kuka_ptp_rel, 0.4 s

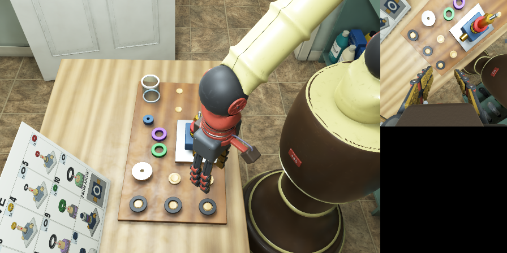R joints -6 8 25 100 0 48 71, 547 50 171, -2 -1 -100, -91 -42 2, 61. Torso joints 260. Camera 777 374 864, -28 -53 -80, -91 42 4

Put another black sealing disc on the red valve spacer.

PTP_REL {A1 -1.44, A2 3.02, A3 2.18, A4 -0.61, A5 0.10, A6 -4.69, A7 1.34}
